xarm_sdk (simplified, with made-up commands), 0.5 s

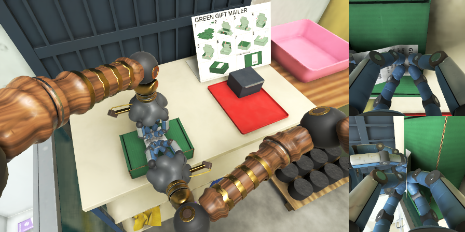R 687 16 925, 92 -19 -35, -10 74 -66, 2, tips 0 -11 178, 11 0 178, 0 11 178, -10 0 178. L 765 0 910, -1 1 -100, 84 55 0, 16, tips 0 17 179, 18 0 179, 0 -18 179, -17 0 179. Base. Camera 362 152 1530, 53 -32 -78, -53 -85 0
right.set_servo_cartesian([687.0, 15.8, 924.9, -117.6, 41.5, -120.5])
right.set_gripper_position(8)
right.move_thumb(0.0, -10.7, 177.5)
right.move_index(10.7, 0.1, 177.8)
right.move_middle(0.0, 10.7, 177.9)
right.move_ring(-10.5, -0.2, 178.1)
left.set_servo_cartesian([764.7, 0.3, 909.7, -179.9, -0.5, 123.2])
left.set_gripper_position(69)
left.move_thumb(0.0, 17.4, 179.3)
left.move_index(17.7, 0.1, 178.6)
left.move_middle(0.1, -18.0, 179.0)
left.move_ring(-17.5, 0.3, 179.1)
base.move(0.0, 0.0, 0.0)

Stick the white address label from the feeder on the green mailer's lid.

right.set_servo_cartesian([686.4, 16.3, 925.1, -117.6, 41.5, -120.5])
right.set_gripper_position(0)
right.move_thumb(0.0, -0.7, 171.5)
right.move_index(-4.2, 0.2, 168.8)
right.move_middle(1.1, -4.2, 168.9)
right.move_ring(6.6, -0.2, 167.1)
left.set_servo_cartesian([764.6, 1.2, 901.6, -180.1, -0.2, 122.8])
left.set_gripper_position(72)
left.move_thumb(0.0, 18.9, 179.2)
left.move_index(18.0, 0.1, 178.8)
left.move_middle(0.1, -17.9, 179.0)
left.move_ring(-18.1, 0.4, 179.2)
base.move(0.1, 0.0, 0.0)
